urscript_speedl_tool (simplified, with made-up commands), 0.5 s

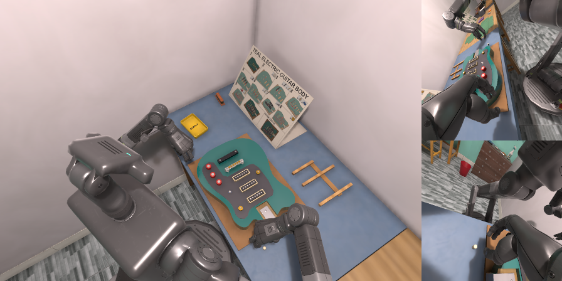R 108 986 193, 0 100 0, -99 0 -17, 26, tips 15 27 125, 23 67 125, 7 67 126, -10 40 66, -21 39 60. L -203 959 547, 0 100 0, -76 0 65, 25, tips 15 -27 125, 23 -67 126, 7 -67 125, -10 -40 66, -21 -39 59. Base. Camera 1890, -7 84 54, 100 9 0

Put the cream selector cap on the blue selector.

right: speedl(in_tool([0.018, -0.007, 0.041, 0.00, -0.01, -0.14]), a=5)
right: rq_move(186)
right: set_thumb([0.000, 0.000, 0.000])
right: set_index([0.000, 0.000, 0.000])
right: set_middle([0.000, 0.000, 0.000])
right: set_ring([0.000, 0.000, 0.000])
right: set_little([0.000, 0.000, 0.000])
left: speedl(in_tool([0.000, 0.000, 0.000, 0.00, 0.00, 0.00]), a=5)
left: rq_move(187)
left: set_thumb([0.000, 0.000, 0.000])
left: set_index([0.000, 0.000, 0.000])
left: set_middle([0.000, 0.000, 0.000])
left: set_ring([0.000, 0.000, 0.000])
left: set_little([0.000, 0.000, 0.000])
set_base([0.000, 0.000, 0.000])
